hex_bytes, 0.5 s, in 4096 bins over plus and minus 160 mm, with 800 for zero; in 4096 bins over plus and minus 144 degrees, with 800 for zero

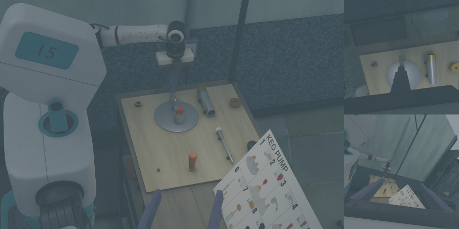R 85 889 655, 26 13 96, 93 -31 -21, 128. L 75 1268 1436, 1 100 1, 97 -1 25, 0. Base. Camera 2212, 4 70 71, 100 -6 0

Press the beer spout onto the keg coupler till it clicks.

8008008008008008000007827FB67F8007FD814AFF800800800
